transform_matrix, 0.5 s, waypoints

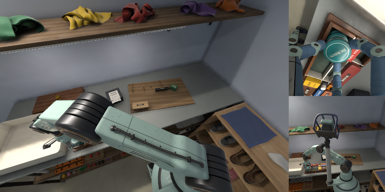R 343 536 87, 1 1 -100, 100 -1 1, 51, tips 0 -33 146, 30 17 146, -29 17 146. Base. Head -19 53. Camera 38 186 765, 57 -19 -80, -32 -95 0
matrix: 0.007 1.000 0.005 0.343 1.000 -0.007 0.012 0.536 0.012 0.005 -1.000 0.087; gripper: 0.051; thumb: 0.000 -0.033 0.146; index: 0.030 0.017 0.146; middle: -0.029 0.017 0.146
base: 0.000 0.000 0.000
head: -0.323 0.921

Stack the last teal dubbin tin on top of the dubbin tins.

matrix: 0.006 1.000 0.005 0.343 1.000 -0.006 0.013 0.537 0.013 0.005 -1.000 0.065; gripper: 0.037; thumb: 0.000 -0.022 0.143; index: 0.015 0.009 0.141; middle: -0.014 0.010 0.141
